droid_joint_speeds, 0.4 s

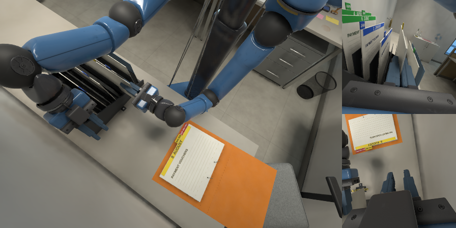R joints -15 82 31 32 -109 -75, 706 64 319, -10 49 -87, 98 19 -1, 22. L joints -5 18 111 78 -80 140, 534 -43 257, 17 -98 -5, -97 -18 17, 6. Torso joints 607. Base. Camera 681 260 760, -34 -19 -92, -69 71 11

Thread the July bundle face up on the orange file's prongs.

[0.00, 0.00, 0.00, 0.00, 0.00, 0.00, 0.76, 0.58, -0.08, 0.12, 0.38, -0.45, -0.01, 1.00, 0.000, 0.000, 0.000, 0.000]
